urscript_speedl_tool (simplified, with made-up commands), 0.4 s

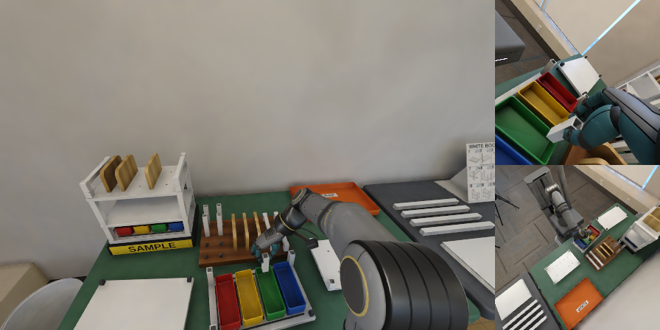R 53 544 370, 0 100 1, -98 0 -18, 13, tips 13 26 104, 18 51 106, 4 52 105. Base. Camera 1439, 0 52 86, 100 0 0

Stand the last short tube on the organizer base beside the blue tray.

speedl(in_tool([0.159, -0.157, 0.031, -0.01, 0.00, -0.06]), a=5)
rq_move(255)
set_thumb([0.000, 0.000, 0.000])
set_index([0.000, 0.000, 0.000])
set_middle([0.000, 0.000, 0.000])
set_base([0.000, 0.000, 0.000])
